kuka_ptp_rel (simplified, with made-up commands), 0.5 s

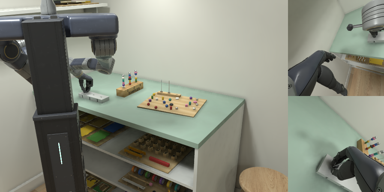R joints -3 60 -68 41 16 -80 93, 644 -80 48, 0 0 -100, 70 -72 0, 7, tips 15 34 124, 24 58 125, 7 54 126, -10 40 66, -21 39 59. L joints -44 41 52 113 -24 -98 -24, 495 183 218, 0 0 -100, -100 0 0, 96, tips 15 12 123, 21 -106 124, 4 -106 125, -13 -107 122, -28 -104 102. Torso joints 632. Base. Camera -1185 -183 683, 92 -15 -36, -17 -99 -2

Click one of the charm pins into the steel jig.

R: PTP_REL {A1 -0.67, A2 -0.27, A3 0.12, A4 -1.63, A5 -0.11, A6 1.26, A7 0.10}
R: GRIP(0.0)
R: SET_thumb({thumb_x 0.9, thumb_y 2.5, thumb_z -1.3})
R: SET_index({index_x 0.2, index_y -1.0, index_z -0.5})
R: SET_middle({middle_x -0.9, middle_y -2.2, middle_z -0.8})
R: SET_ring({ring_x 0.1, ring_y 0.2, ring_z -4.8})
R: SET_little({little_x -0.2, little_y 0.1, little_z -4.5})
L: PTP_REL {A1 0.11, A2 0.10, A3 -0.03, A4 -0.30, A5 -0.03, A6 0.13, A7 0.01}
